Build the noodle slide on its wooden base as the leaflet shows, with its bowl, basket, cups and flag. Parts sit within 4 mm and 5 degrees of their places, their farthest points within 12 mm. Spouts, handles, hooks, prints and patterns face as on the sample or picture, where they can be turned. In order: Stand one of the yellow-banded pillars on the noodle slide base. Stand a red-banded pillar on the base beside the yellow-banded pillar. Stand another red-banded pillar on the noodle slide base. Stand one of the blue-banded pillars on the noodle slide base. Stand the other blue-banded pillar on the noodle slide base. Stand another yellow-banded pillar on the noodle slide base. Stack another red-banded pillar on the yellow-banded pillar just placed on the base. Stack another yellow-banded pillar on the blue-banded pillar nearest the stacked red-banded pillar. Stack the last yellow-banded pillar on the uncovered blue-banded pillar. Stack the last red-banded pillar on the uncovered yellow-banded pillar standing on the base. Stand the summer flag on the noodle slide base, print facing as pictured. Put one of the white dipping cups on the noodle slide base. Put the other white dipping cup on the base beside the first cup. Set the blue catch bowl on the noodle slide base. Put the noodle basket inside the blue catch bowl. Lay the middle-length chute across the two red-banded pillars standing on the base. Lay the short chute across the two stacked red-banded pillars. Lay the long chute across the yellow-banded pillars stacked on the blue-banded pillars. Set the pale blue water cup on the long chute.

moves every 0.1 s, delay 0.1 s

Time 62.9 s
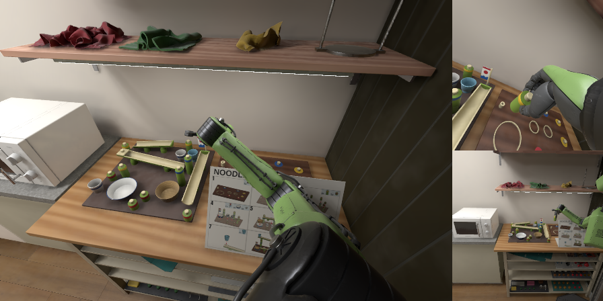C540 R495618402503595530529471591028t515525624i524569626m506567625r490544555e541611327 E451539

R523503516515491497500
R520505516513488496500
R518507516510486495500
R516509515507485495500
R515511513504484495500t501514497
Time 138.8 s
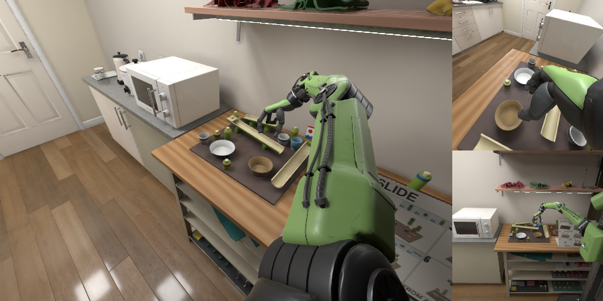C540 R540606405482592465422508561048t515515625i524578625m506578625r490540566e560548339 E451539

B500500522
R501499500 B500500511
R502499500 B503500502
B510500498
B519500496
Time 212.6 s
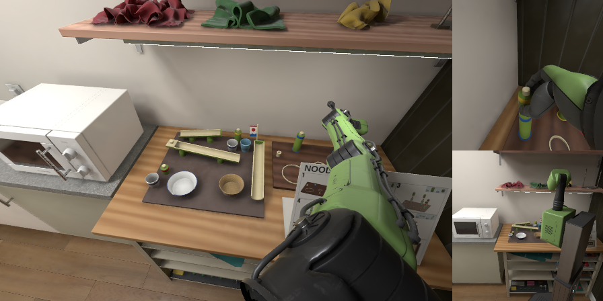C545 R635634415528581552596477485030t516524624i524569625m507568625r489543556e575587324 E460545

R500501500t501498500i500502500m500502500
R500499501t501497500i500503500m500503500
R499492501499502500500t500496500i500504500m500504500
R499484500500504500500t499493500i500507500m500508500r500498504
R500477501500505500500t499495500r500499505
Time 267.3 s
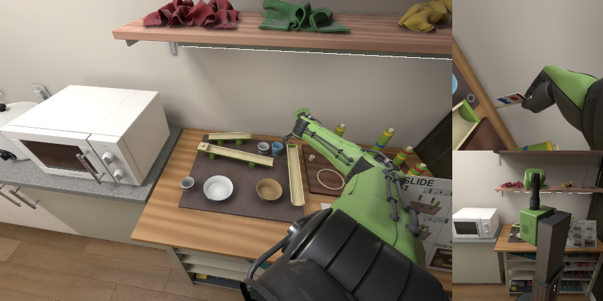C546 R588635426554574540482463591000t515537624i516556625m506544570r490541562e584591315 E460545

R506501495498483497500
R507501495496483498500
R507500495494483498500
R507499494493483498500
R506499494492484498500
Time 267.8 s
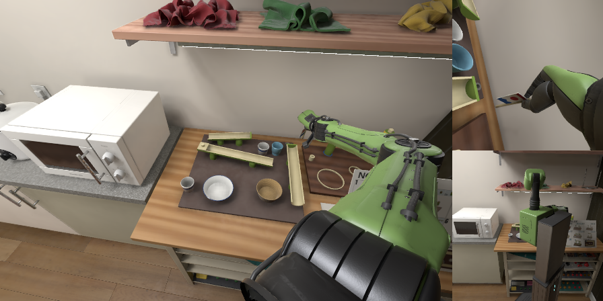C546 R592635423541575552448472581000t515537624i516556625m506544570r490541562e592573314 E460545

R505498493491484498500
R505497492490484499500
R505496490489485500500
R505495488489486500500
R505493486489486500500
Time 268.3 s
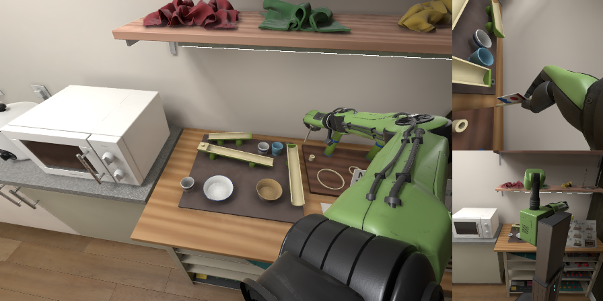C546 R594634419529582549428486568000t515537624i516556625m506544570r490541562e591564317 E460545

R505492484490485501500
R505492482491484501500
R506492479492484501500
R507492479495485502500
R508496480498487502500t502504499m500500499r500500499
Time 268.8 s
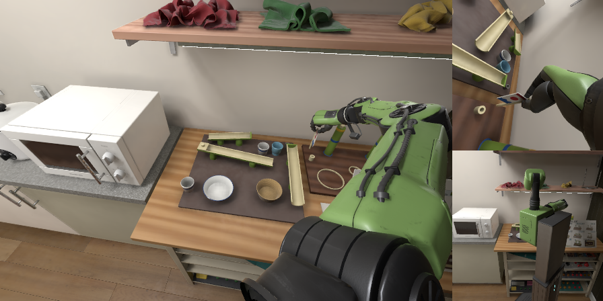C546 R598630408514590541410494543000t515537624i516556625m506544570r490541562e589560319 E460545

R507504484500492501500
R506511488
R503510494
hold
hold
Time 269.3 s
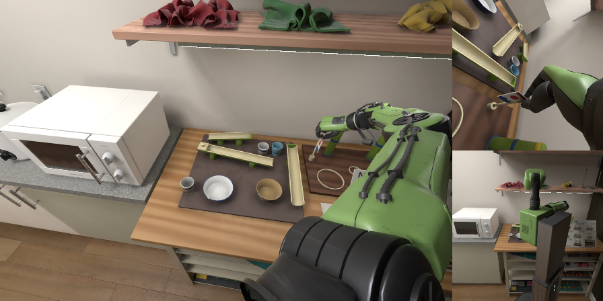C546 R600633403510590542407493536000t516537624i516556625m506544569r490541561e591563317 E460545

hold
R500501499500501500500
R500502499499502501500
R500504500499503501500
R500506500500503500500
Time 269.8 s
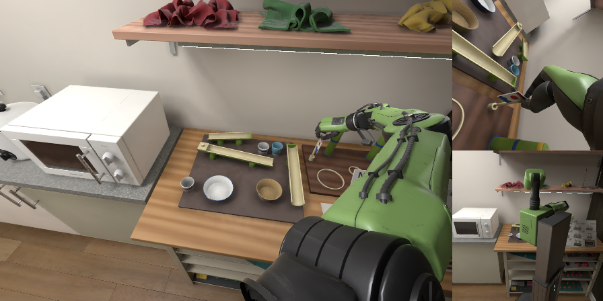C546 R600634403510591541408493538000t516538624i516556625m506544569r490541561e591563317 E460545

R500507500500503500500
R499507500500503500500
R499508500500503500500
R500509500500504500500
R499510500500505500500
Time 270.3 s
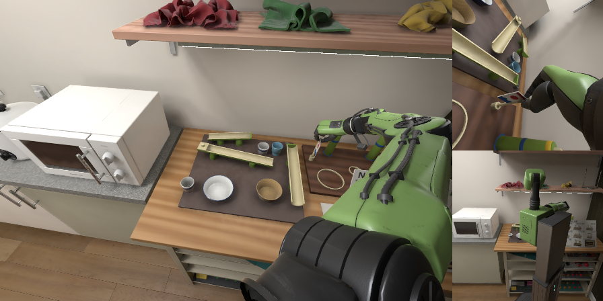C546 R600639403513591540411493545000t516538624i516556625m506544569r490541561e592565316 E460545

R499509500500505500500
R500505500
R500501500
Rt500504499
hold
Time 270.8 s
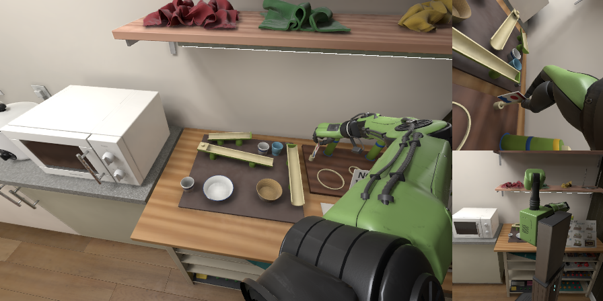C546 R600641403515591539413493549000t516538624i516556625m506544569r490541561e593566315 E460545

hold
R499501500501500499500
R499502500
R499502499500500500500
R499500497499500501500
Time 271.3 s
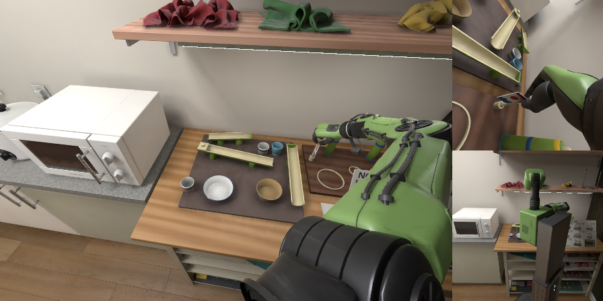C546 R600642403515590540413493549000t515538624i516556625m506544569r490541561e593566315 E460545

hold
R500500499
hold
hold
Rt500502500i500498500
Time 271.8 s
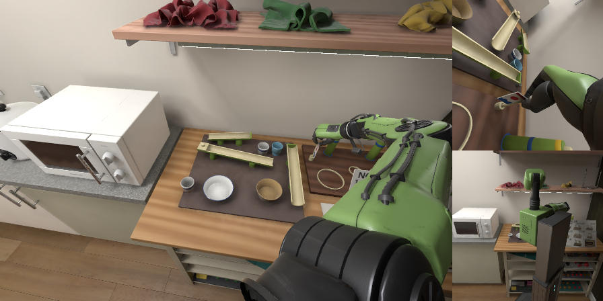C546 R600642403514591539413493549000t515538624i516556625m506544569r490541561e593566315 E460545

Rt501500500i500499500
Rt500498500i500501500
Rt501497500i500503500
Rt500497500
hold
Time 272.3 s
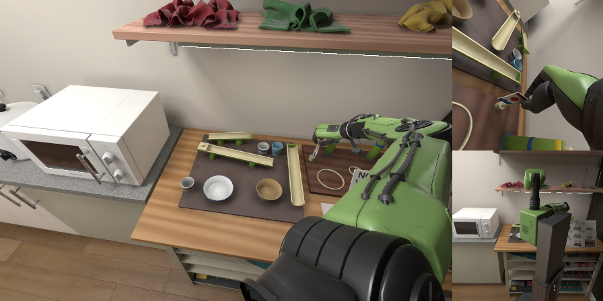C546 R600642403514591539413493549001t515535624i516558626m506544569r490541561e593566315 E460545

Rm500500502r500499502
Rt500499500i500501500r500499503
Rm500500502r500499504
Rm500500502
Rm500500502
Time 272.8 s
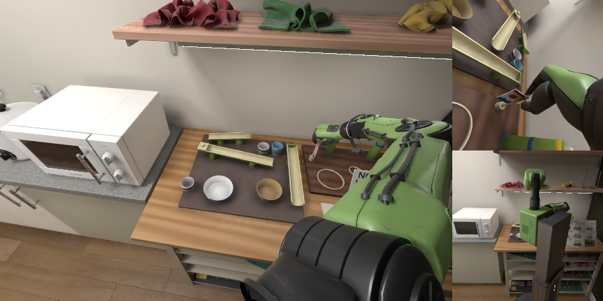C546 R600642403514591539413493549003t515534624i516560626m506544572r490540565e593566315 E460545

R500500498499500501500m500500502
Rm500500502
hold
hold
R499496500499498500500
R499492500500497500500
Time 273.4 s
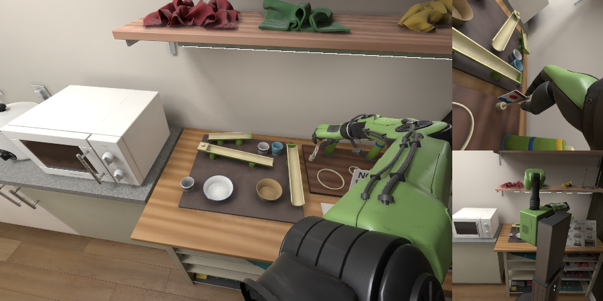C546 R600642402514591538413493549004t515534624i516560626m506544574r490540566e593566315 E460545

R500489500500495500500
R500486499500493500500
R501481499500492500500
R500479499500492500500
R499486499500495500500
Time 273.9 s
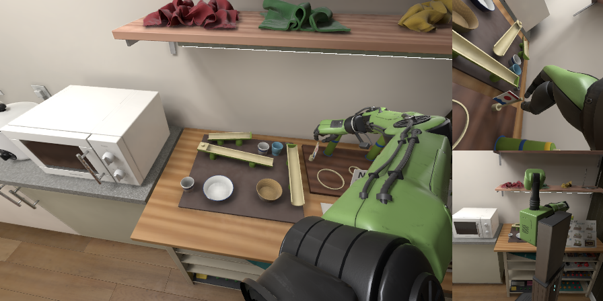C546 R600635402510591539408493539004t515534624i516560626m506544574r490540566e591564317 E460545

hold
R500499500500500500500
hold
R500500501500501500500t500496500i499504500
R499500507500505499500t500494500i499506500
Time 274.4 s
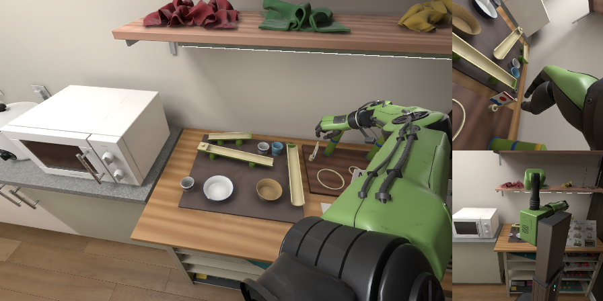C546 R600632402508592540407493535004t515533624i516560626m506544574r490540566e591563318 E460545

R498500514500509498500
R497501519501514498500
R496502521503517499500
R495503521504518500500
R494503519505518501500
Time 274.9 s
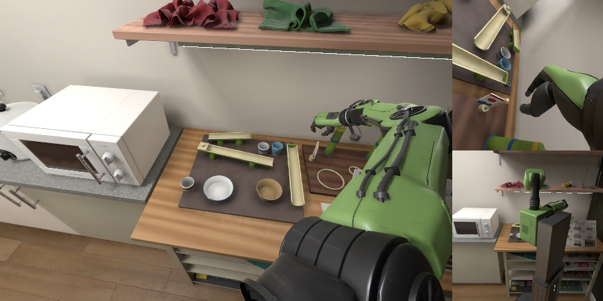C546 R599633411519590538417493556012t515528624i515566626m506544574r490540566e590561319 E460545

R494504517507517501500
R495505515508517501500
R495506512508517502500
R495505509509517502500
R496504507509517502500
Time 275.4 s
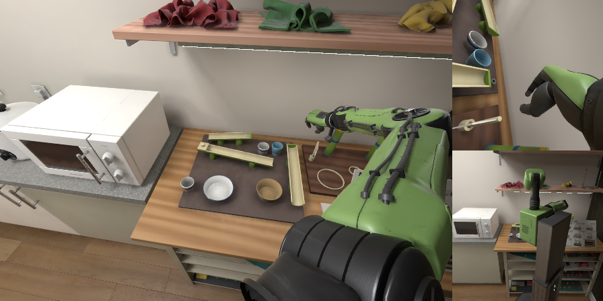C546 R596635419529586542440482578012t515528624i515566626m506544574r490540566e590561318 E460545

R497503505509516502500
R497503503509516502500
R498503501508517502500
R498502499507517503500
R498501498507517503500
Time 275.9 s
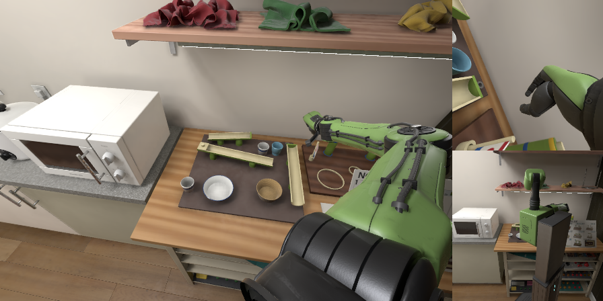C546 R595637421540580544472465589012t515528624i515566626m506544574r490540566e592571314 E460545

R499500497506518503500
R500500497505518503500
R500499497504518503500
R500498496504518503500
R500496496503518504500
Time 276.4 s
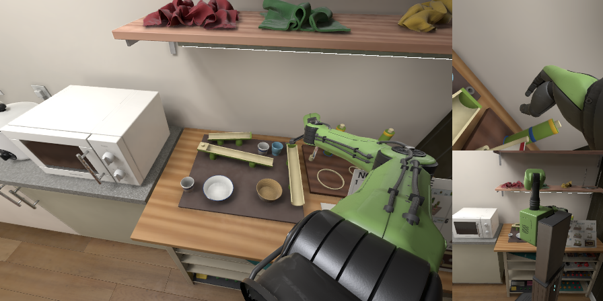C546 R595637419548579537502457590012t515528624i515566626m506544574r490540566e591580312 E460545

R500496495502518504500
R501496495501518505500
R501495494501518505500
R501495494500518505500
R502494494499518505500
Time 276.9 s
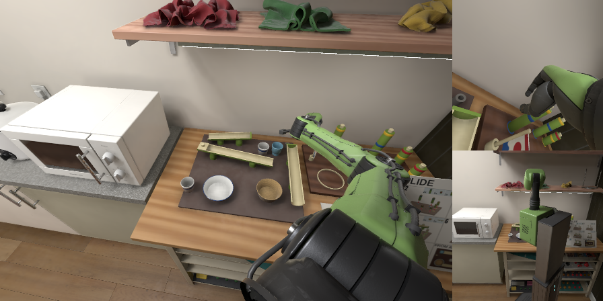C546 R595635415551584520540457581012t515528624i515566626m506544574r490540566e583591315 E460545

R502494493499518506500
R502494492499517506500
R502493492499517506500
R502493492499517507500
R503492492498517507500
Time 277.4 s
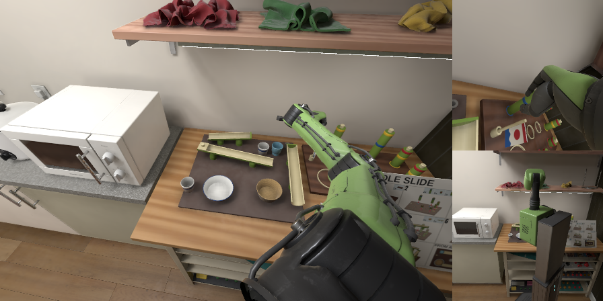C546 R596632411543590502569465564012t515528624i515566626m506544574r490540566e575593321 E460545

R504492492498517508500
R504491491499517508500
R504491491500517507500
R505491491501517507500
R505491491501517507500
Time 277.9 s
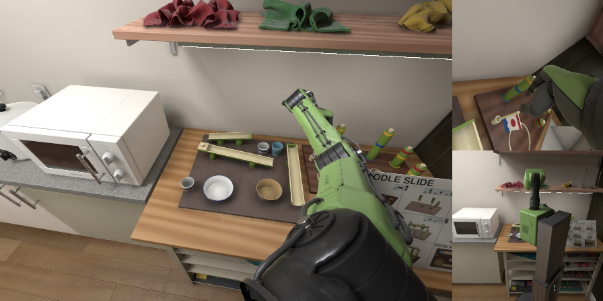C546 R598628406528596489590478538012t515528624i515566626m506544574r490540566e568590327 E460545

R505494491503517506500
R505498492505517505500
R505502493507517503500
R504505495509516501500
R501508497510513499500
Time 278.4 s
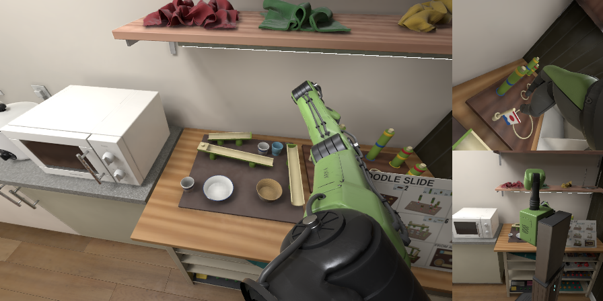C546 R600628403516598493599484505012t515528624i515566626m506544574r490540566e566587330 E460545

R499510498510510497500
R499511498508508497500
R500511498506505498500
R500507499503503499500
hold
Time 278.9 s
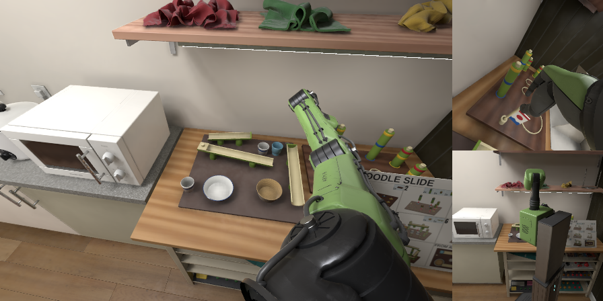C546 R600633402520598504598481490012t515528624i515566626m506544574r490540566e566590328 E460545

R500499500500500500500
hold
R500500500
R498502500500497498500
R497504500500495496500
R496507500500494496500
R496509499500494496500
